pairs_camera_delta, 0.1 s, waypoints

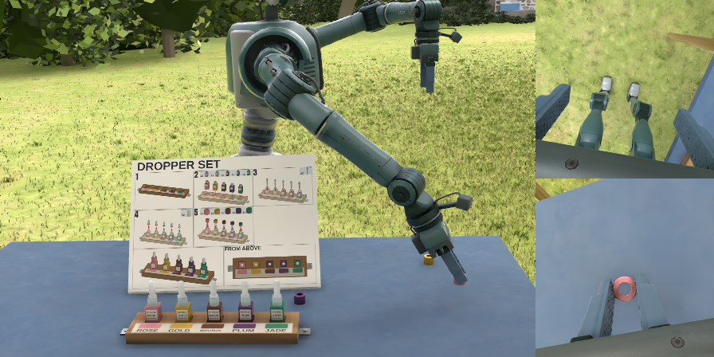R 382 190 1377, 53 84 13, -16 25 -95, 23. L 454 -265 1971, 4 97 25, -8 26 -96, 110. Base. Camera 612, -4 -97 -25

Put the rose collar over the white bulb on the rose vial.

R: position x=-83 y=-35 z=-34 rotation rx=+1.0 ry=+17.4 rz=+4.2 grip=-9 | L: position x=+0 y=+0 z=+0 | base forward=+0 left=+0 turn_left=+0.0
